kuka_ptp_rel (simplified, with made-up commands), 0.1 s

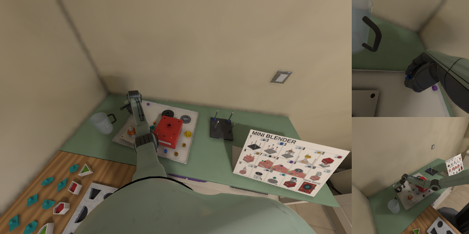R joints 7 46 57 12 -70 -20, 846 -40 64, -3 -1 -100, 98 20 -3, 13, tips 20 41 148, 31 72 150, 8 73 149, -13 51 68. Torso joints 646. Base. Head -29 49. Camera 99 -37 773, 57 -31 -76, -48 -88 0

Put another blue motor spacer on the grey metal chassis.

PTP_REL {A1 0.34, A2 -0.24, A3 3.57, A4 -0.54, A5 -3.09, A6 1.31}
GRIP(0.0)
